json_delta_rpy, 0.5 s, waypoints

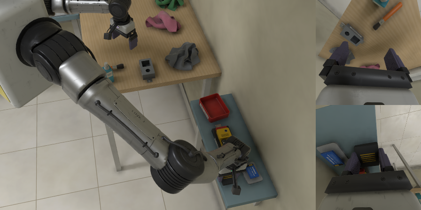R 320 -608 34, 0 1 -100, -80 59 0, 49. L 477 48 187, 0 0 -100, 0 100 0, 94. Base. Camera -228 -784 1133, 45 41 -79, 66 -75 -2

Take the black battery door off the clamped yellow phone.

{"right": {"position": {"x": 0.0, "y": 0.0, "z": -20.0}, "rotation": {"roll": -0.6, "pitch": 0.2, "yaw": 0.8}, "grip": 0.42}, "left": {"position": {"x": 0.0, "y": -0.5, "z": 0.0}}, "base": {"forward": 0.0, "left": 0.1, "turn_left": 0.0}}
